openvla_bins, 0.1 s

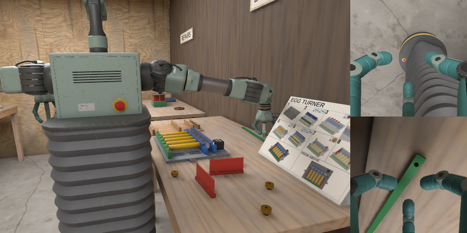R 485 105 1174, 11 95 28, -99 14 -7, 36, tips 0 -26 132, 22 13 133, -23 13 132. L -623 17 1065, 2 98 20, 45 -19 87, 54, tips 0 35 147, 31 -18 147, -31 -18 147. Base. Camera 387, -2 -98 -21

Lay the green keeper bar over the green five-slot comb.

127 134 129 128 128 128 65 128 128 128 128 128 128 128 128 128 128 128 128 128 128 128 98 128 128 128 128 128 128 128 128 128 128 128 128
